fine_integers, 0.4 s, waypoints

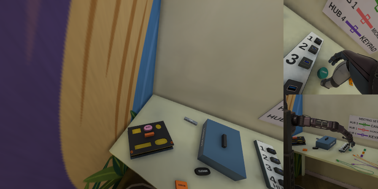R 402 -653 827, 0 0 -100, 86 -51 0, 52, tips 12 7 105, 20 72 106, 5 71 105, -8 34 55, -17 33 50. Base. Camera 131 20 1392, 73 21 -65, 28 -96 0
40241,-65292,82651,27272,15573,63,5172,1248,716,10472,1992,7153,10565,546,7143,10507,-847,3381,5535,-1746,3288,5005,0,0,0

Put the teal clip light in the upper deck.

40406,-65172,80977,27291,15576,-2,4923,1254,951,10472,1993,6894,10565,545,6851,10508,-855,3432,5460,-1711,3290,5017,-1,2,0
